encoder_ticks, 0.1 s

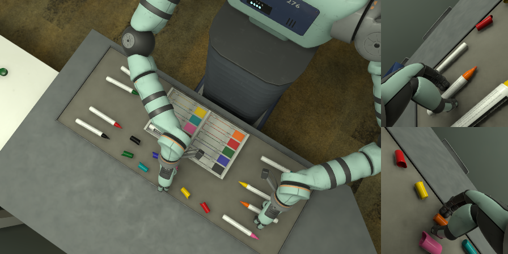R joints 58 20 -64 71 46 -71 78, 566 -16 840, 0 0 -100, 99 17 0, 28, tips 13 19 105, 18 60 105, 4 60 106. L joints 27 51 -38 101 46 -73 72, 499 283 841, 0 0 -100, -100 -8 0, 28, tips 13 -19 104, 17 -60 105, 3 -60 105. Torso joints 305. Base. Camera 560 63 1893, -16 -10 -98, -54 84 0
2709,2277,1324,2857,2572,1245,2934,28,13,19,105,18,60,105,4,60,106,2352,2629,1616,3197,2569,1221,2869,28,13,-19,104,17,-60,105,3,-60,105,305,0,0,2048

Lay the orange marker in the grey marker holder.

2709,2277,1324,2855,2573,1245,2933,28,13,19,105,18,60,105,4,60,104,2353,2627,1616,3197,2570,1220,2870,28,12,-18,105,17,-59,105,3,-59,105,305,0,0,2048
